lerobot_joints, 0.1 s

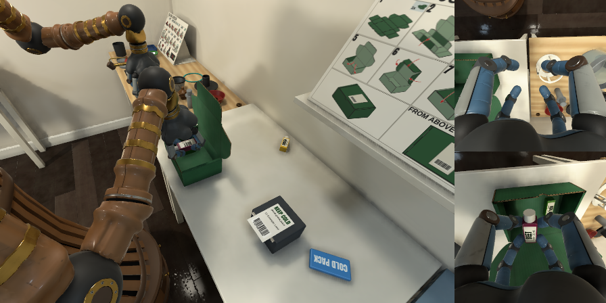R joints 56 28 -103 121 24 -93 16, 515 8 137, 24 21 -95, 69 65 32, 43, tips 0 -33 176, 30 1 175, 2 30 175, -29 -1 175. L joints 86 46 -103 127 47 -106 -6, 475 323 176, 0 0 -100, -71 70 0, 70, tips 0 45 179, 45 0 179, 0 -45 179, -44 0 179. Torso joints 512. Base. Camera 367 -547 651, 36 62 -70, 88 -47 3
{"right_j1.pos": 56.0, "right_j2.pos": 28.4, "right_j3.pos": -102.7, "right_j4.pos": 120.7, "right_j5.pos": 24.0, "right_j6.pos": -93.1, "right_j7.pos": 15.7, "right_grip.pos": 22, "right_thumb_x.pos": 0.0, "right_thumb_y.pos": -32.7, "right_thumb_z.pos": 176.0, "right_index_x.pos": 29.7, "right_index_y.pos": 0.5, "right_index_z.pos": 175.2, "right_middle_x.pos": 1.9, "right_middle_y.pos": 30.3, "right_middle_z.pos": 175.2, "right_ring_x.pos": -29.3, "right_ring_y.pos": -1.0, "right_ring_z.pos": 175.3, "left_j1.pos": 86.5, "left_j2.pos": 46.1, "left_j3.pos": -103.4, "left_j4.pos": 126.7, "left_j5.pos": 46.8, "left_j6.pos": -106.3, "left_j7.pos": -5.6, "left_grip.pos": 36, "left_thumb_x.pos": 0.0, "left_thumb_y.pos": 44.7, "left_thumb_z.pos": 178.6, "left_index_x.pos": 44.9, "left_index_y.pos": 0.1, "left_index_z.pos": 178.8, "left_middle_x.pos": -0.1, "left_middle_y.pos": -44.7, "left_middle_z.pos": 178.9, "left_ring_x.pos": -44.4, "left_ring_y.pos": 0.2, "left_ring_z.pos": 178.5, "t1.pos": 511.6, "forward.pos": 0.0, "left.pos": 0.0, "turn_left.pos": 0.0}

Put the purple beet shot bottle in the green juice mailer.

{"right_j1.pos": 47.1, "right_j2.pos": 26.9, "right_j3.pos": -95.9, "right_j4.pos": 114.1, "right_j5.pos": 22.4, "right_j6.pos": -89.3, "right_j7.pos": 14.8, "right_grip.pos": 14, "right_thumb_x.pos": 0.0, "right_thumb_y.pos": -25.9, "right_thumb_z.pos": 173.1, "right_index_x.pos": 18.7, "right_index_y.pos": -5.3, "right_index_z.pos": 170.2, "right_middle_x.pos": -5.1, "right_middle_y.pos": 20.3, "right_middle_z.pos": 171.2, "right_ring_x.pos": -17.3, "right_ring_y.pos": 7.0, "right_ring_z.pos": 170.3, "left_j1.pos": 86.4, "left_j2.pos": 46.1, "left_j3.pos": -103.4, "left_j4.pos": 126.6, "left_j5.pos": 46.8, "left_j6.pos": -106.3, "left_j7.pos": -5.6, "left_grip.pos": 36, "left_thumb_x.pos": 0.0, "left_thumb_y.pos": 44.8, "left_thumb_z.pos": 178.7, "left_index_x.pos": 45.3, "left_index_y.pos": 0.8, "left_index_z.pos": 178.4, "left_middle_x.pos": 0.0, "left_middle_y.pos": -44.4, "left_middle_z.pos": 178.4, "left_ring_x.pos": -44.6, "left_ring_y.pos": 1.0, "left_ring_z.pos": 178.2, "t1.pos": 511.6, "forward.pos": 0.1, "left.pos": 0.0, "turn_left.pos": 0.0}
